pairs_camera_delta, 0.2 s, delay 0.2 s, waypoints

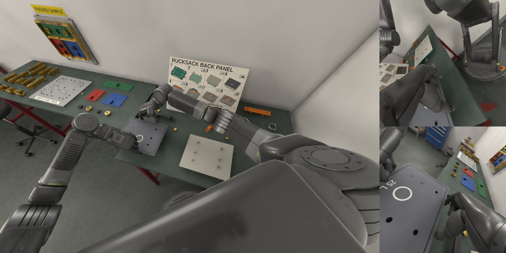R -226 -31 712, -4 66 75, -96 -23 16, 50, tips 12 3 124, 14 92 125, 6 44 74, -10 40 65, -22 39 59. L -278 117 609, 3 47 88, -96 -23 15, 50, tips 18 -2 125, 16 -92 126, 6 -44 74, -10 -40 65, -21 -39 59. Base. Head -23 55. Camera 1464, 0 -57 -82

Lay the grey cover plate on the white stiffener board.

R: position x=+40 y=+15 z=-39 rotation rx=+0.0 ry=+2.7 rz=+3.9 grip=-1 thumb thumb_x=+4 thumb_y=+0 thumb_z=+0 index index_x=+2 index_y=+0 index_z=+0 middle middle_x=+0 middle_y=+0 middle_z=-1 ring ring_x=+0 ring_y=+0 ring_z=-1 little little_x=+1 little_y=+0 little_z=-1 | L: position x=+25 y=+6 z=-34 rotation rx=+0.1 ry=+3.1 rz=+4.3 grip=-1 thumb thumb_x=-4 thumb_y=+0 thumb_z=+0 index index_x=-1 index_y=+2 index_z=+0 middle middle_x=+0 middle_y=+0 middle_z=-1 ring ring_x=+0 ring_y=+0 ring_z=+0 little little_x=+0 little_y=+0 little_z=+0 | base forward=+0 left=+0 turn_left=+0.0 | head pan=+0.7 tilt=+0.0
